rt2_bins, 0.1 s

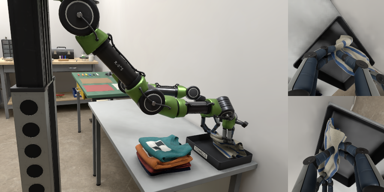R 781 -116 891, 25 10 -96, -73 -63 -26, 1, tips 0 -9 143, 12 9 145, -12 9 145. L 746 4 890, 26 -3 -96, 76 -60 22, 0, tips 0 8 144, 12 -9 146, -12 -9 145. Base. Camera 130 -988 1372, 22 94 -27, 98 -21 5

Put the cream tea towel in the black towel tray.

0 124 128 125 129 128 128 255 128 128 128 128 128 128 128 128 128 124 128 125 128 128 130 255 128 128 128 128 128 128 128 128 128 128 128 128
